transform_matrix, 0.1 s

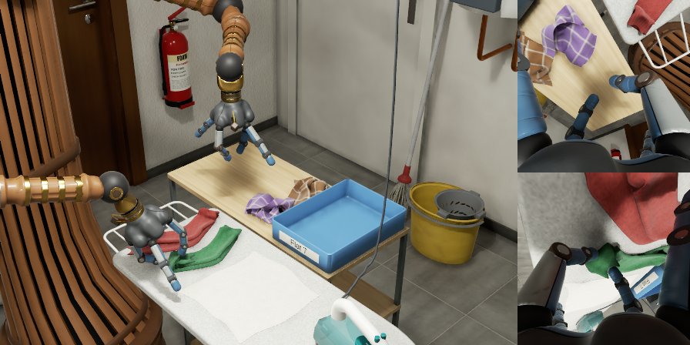R 600 -169 913, 31 34 -89, 64 61 46, 34, tips 0 -27 178, 140 0 163, 0 27 179, -146 0 158. L 568 216 1038, 0 0 -100, -15 -99 0, 34, tips 0 27 179, 146 0 157, 0 -27 179, -146 0 158. Base. Camera 1616 -1398 2124, -44 74 -52, 87 50 -2
right matrix: -0.699 0.645 0.310 0.600 0.715 0.610 0.343 -0.169 0.032 0.461 -0.887 0.913; gripper: 0.034; thumb: 0.000 -0.027 0.178; index: 0.140 0.000 0.163; middle: 0.000 0.027 0.179; ring: -0.146 0.000 0.158
left matrix: 0.988 -0.153 0.000 0.568 -0.153 -0.988 0.003 0.216 -0.001 -0.003 -1.000 1.038; gripper: 0.034; thumb: 0.000 0.027 0.179; index: 0.146 0.000 0.157; middle: 0.000 -0.027 0.179; ring: -0.146 0.000 0.158
base: 0.000 0.000 0.000

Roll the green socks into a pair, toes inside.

right matrix: -0.698 0.644 0.313 0.599 0.715 0.605 0.351 -0.169 0.037 0.468 -0.883 0.910; gripper: 0.035; index: 0.146 0.000 0.157
left matrix: 0.988 -0.153 0.000 0.568 -0.153 -0.988 0.004 0.216 -0.001 -0.004 -1.000 1.038; ring: -0.146 0.000 0.157
